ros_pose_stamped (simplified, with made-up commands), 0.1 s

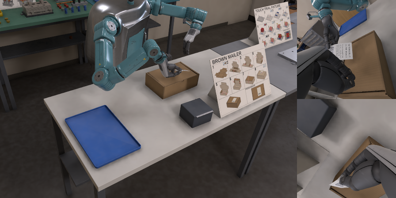R 529 -210 171, 57 79 -22, -13 -18 -97, 0, tips 13 45 123, 16 54 124, 6 45 62. L 483 0 169, 1 -8 -100, -5 100 -9, 0, tips 15 -41 124, 22 -50 125, 4 -49 125. Base. Camera 920 -1398 905, -34 72 -60, 88 46 6
right_pose: {position: {x: 0.5294, y: -0.2102, z: 0.1709}, orientation: {x: -0.744, y: 0.241, z: -0.194, w: 0.592}}
right_gripper: {position: 0.0000}
right_thumb: {thumb_x: 0.0134, thumb_y: 0.0451, thumb_z: 0.1233}
right_index: {index_x: 0.0165, index_y: 0.0535, index_z: 0.1245}
right_middle: {middle_x: 0.0063, middle_y: 0.0453, middle_z: 0.0621}
left_pose: {position: {x: 0.4832, y: 0.0000, z: 0.1686}, orientation: {x: -0.026, y: 0.999, z: -0.043, w: 0.002}}
left_gripper: {position: 0.0000}
left_thumb: {thumb_x: 0.0145, thumb_y: -0.0407, thumb_z: 0.1236}
left_index: {index_x: 0.0216, index_y: -0.0503, index_z: 0.1254}
left_middle: {middle_x: 0.0038, middle_y: -0.0489, middle_z: 0.1249}
base: {forward: 0.0000, left: 0.0000, turn_left: 0.000}

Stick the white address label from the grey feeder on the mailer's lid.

right_pose: {position: {x: 0.5053, y: -0.1858, z: 0.1699}, orientation: {x: -0.744, y: 0.239, z: -0.183, w: 0.596}}
right_gripper: {position: 0.0004}
right_thumb: {thumb_x: 0.0214, thumb_y: 0.0711, thumb_z: 0.1103}
right_index: {index_x: 0.0217, index_y: 0.0286, index_z: 0.1116}
right_middle: {middle_x: 0.0062, middle_y: 0.0451, middle_z: 0.0626}
left_pose: {position: {x: 0.4833, y: 0.0000, z: 0.1686}, orientation: {x: -0.026, y: 0.999, z: -0.043, w: 0.002}}
left_thumb: {thumb_x: 0.0148, thumb_y: -0.0432, thumb_z: 0.1228}
left_index: {index_x: 0.0203, index_y: -0.0478, index_z: 0.1252}
left_middle: {middle_x: 0.0039, middle_y: -0.0492, middle_z: 0.1249}
base: {forward: 0.0001, left: -0.0001, turn_left: 0.000}
